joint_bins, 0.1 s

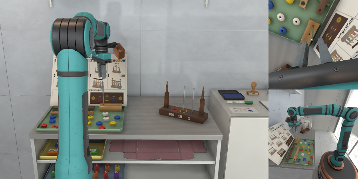R joints -14 6 94 0 80 50, 700 155 195, 0 0 -100, 60 80 0, 23. Camera -659 -412 599, 91 27 -31, 28 -96 0

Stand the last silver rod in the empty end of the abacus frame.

128 128 131 128 125 128 53
